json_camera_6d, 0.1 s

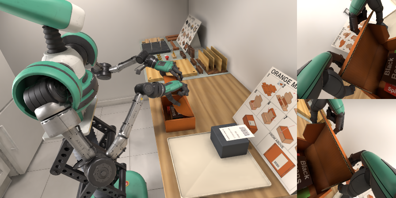R 153 -3 889, 62 61 49, 56 -78 26, 45, tips 15 17 125, 24 77 126, 6 77 125, -10 40 66, -21 39 60. L 145 -97 1035, 62 67 41, -63 11 77, 45, tips 14 -17 124, 24 -76 125, 6 -76 126, -10 -40 67, -22 -39 60. Base. Camera 1549, -12 -83 -54
{"right": {"position": [0.153, -0.003, 0.889], "rotation": [-0.546, -0.114, 0.830, 0.563, -0.783, 0.264], "gripper": 0.045, "thumb": [0.015, 0.017, 0.125], "index": [0.024, 0.077, 0.126], "middle": [0.006, 0.077, 0.125], "ring": [-0.010, 0.040, 0.066], "little": [-0.021, 0.039, 0.060]}, "left": {"position": [0.145, -0.097, 1.035], "rotation": [-0.472, 0.731, -0.492, -0.631, 0.110, 0.768], "gripper": 0.045, "thumb": [0.014, -0.017, 0.124], "index": [0.024, -0.076, 0.125], "middle": [0.006, -0.076, 0.126], "ring": [-0.010, -0.040, 0.067], "little": [-0.022, -0.039, 0.060]}, "base": [0.000, 0.000, 0.000]}

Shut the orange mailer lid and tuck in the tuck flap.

{"right": {"position": [0.147, 0.006, 0.893], "rotation": [-0.511, -0.086, 0.855, 0.517, -0.825, 0.227], "gripper": 0.043, "thumb": [0.017, 0.019, 0.125], "index": [0.024, 0.077, 0.126], "middle": [0.006, 0.076, 0.125], "ring": [-0.010, 0.041, 0.067], "little": [-0.021, 0.039, 0.059]}, "left": {"position": [0.139, -0.089, 1.040], "rotation": [-0.437, 0.769, -0.467, -0.580, 0.156, 0.799], "gripper": 0.043, "thumb": [0.017, -0.019, 0.124], "index": [0.024, -0.076, 0.125], "middle": [0.006, -0.077, 0.126], "ring": [-0.010, -0.040, 0.066], "little": [-0.021, -0.039, 0.060]}, "base": [0.000, 0.000, 0.000]}
